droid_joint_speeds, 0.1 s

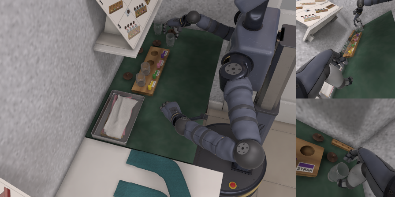R joints -2 25 3 121 7 -74 26, 493 -339 87, 17 -5 -98, 94 -28 17, 63, tips 14 8 125, 23 85 126, 6 86 126, -10 40 66, -22 39 60. L joints 80 111 -116 138 128 -19 -74, 299 269 157, 21 -27 -94, -57 74 -35, 40, tips 15 -19 124, 21 -74 125, 4 -74 126, -13 -75 122, -28 -77 110. Torso joints 757. Base. Camera 67 1087 1372, 24 -57 -79, -94 -33 -5

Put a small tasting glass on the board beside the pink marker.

[-0.06, -0.04, -0.03, -0.11, -0.06, 0.17, 0.01, 0.34, 0.000, 0.000, 0.000, 0.000, 0.000, 0.000, 0.000, 0.000, 0.000, 0.000, 0.000, 0.000, 0.000, 0.000, 0.000, 0.00, 0.00, 0.00, -0.01, 0.00, 0.00, 0.00, 0.58, 0.000, 0.000, 0.000, 0.000, 0.000, 0.000, 0.000, 0.000, 0.000, 0.000, 0.000, 0.000, 0.000, 0.000, 0.000, 0.000, 0.000, 0.000, 0.00]
